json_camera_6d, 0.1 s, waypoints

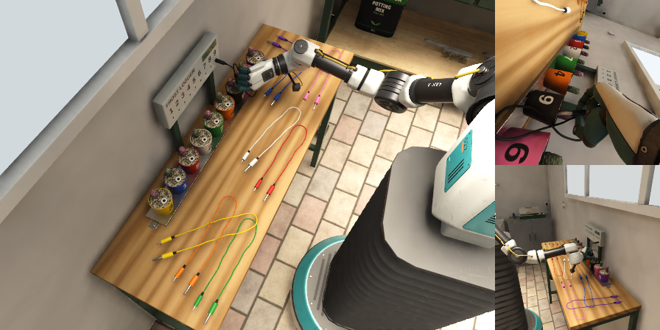R -41 -283 1276, -85 -15 50, -44 72 -54, 0, tips 12 36 105, 19 57 108, 6 45 63, -10 44 56, -22 42 50. Base. Camera 1064, -1 -51 -86
{"arm": {"position": [-0.041, -0.283, 1.276], "rotation": [0.277, 0.683, 0.676, -0.440, 0.716, -0.542], "gripper": 0.000, "thumb": [0.012, 0.036, 0.105], "index": [0.019, 0.057, 0.108], "middle": [0.006, 0.045, 0.063], "ring": [-0.010, 0.044, 0.056], "little": [-0.022, 0.042, 0.050]}, "base": [0.000, 0.000, 0.000]}

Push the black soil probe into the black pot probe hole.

{"arm": {"position": [-0.041, -0.289, 1.264], "rotation": [0.281, 0.685, 0.672, -0.441, 0.714, -0.543], "gripper": 0.000, "thumb": [0.023, 0.059, 0.090], "index": [0.024, 0.035, 0.092], "middle": [0.007, 0.045, 0.063], "ring": [-0.011, 0.044, 0.056], "little": [-0.022, 0.042, 0.050]}, "base": [0.000, 0.000, 0.000]}
